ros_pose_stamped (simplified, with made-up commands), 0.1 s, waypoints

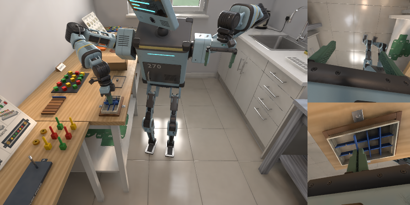R 435 -255 53, -2 9 -100, -98 -19 0, 2. L 332 320 299, 0 0 -100, 0 -100 0, 110. Base. Camera 1206 154 675, -78 -15 -60, -19 98 1
right_pose: {position: {x: 0.4345, y: -0.2550, z: 0.0528}, orientation: {x: -0.769, y: 0.637, z: 0.036, w: 0.028}}
right_gripper: {position: 0.0024}
left_pose: {position: {x: 0.3319, y: 0.3199, z: 0.2990}, orientation: {x: 1.000, y: 0.000, z: 0.000, w: 0.000}}
left_gripper: {position: 0.1100}
base: {forward: 0.0000, left: 0.0000, turn_left: 0.000}

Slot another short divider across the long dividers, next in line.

right_pose: {position: {x: 0.4355, y: -0.2569, z: 0.0475}, orientation: {x: -0.769, y: 0.637, z: 0.036, w: 0.029}}
right_gripper: {position: 0.0041}
left_pose: {position: {x: 0.3320, y: 0.3198, z: 0.2990}, orientation: {x: 1.000, y: 0.000, z: 0.000, w: 0.000}}
base: {forward: -0.0001, left: -0.0002, turn_left: 0.000}
